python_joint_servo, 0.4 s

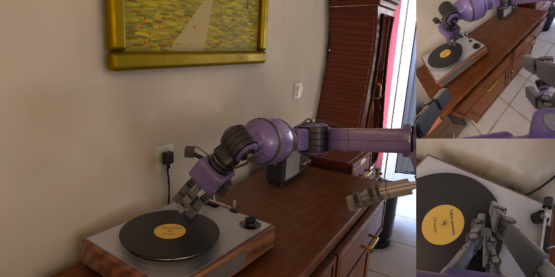R joints 99 61 -53 79 -135 89 76, 810 -309 132, 48 -39 -79, -63 -78 0, 4. L joints 75 72 -1 101 -57 89 -36, 554 159 328, 4 -81 -58, -100 -5 0, 128. Torso joints 349. Camera 930 636 551, -18 -95 -24, -98 19 2
right.servo_j([1.736, 1.072, -0.931, 1.386, -2.358, 1.553, 1.321])
right.gripper.move(0.004)
left.servo_j([1.305, 1.264, -0.016, 1.764, -1.001, 1.560, -0.623])
left.gripper.move(0.128)
torso.move(0.349)

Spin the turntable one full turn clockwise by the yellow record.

right.servo_j([1.775, 0.979, -0.973, 1.475, -2.369, 1.672, 1.464])
right.gripper.move(0.007)
left.servo_j([1.305, 1.262, -0.018, 1.762, -1.003, 1.560, -0.624])
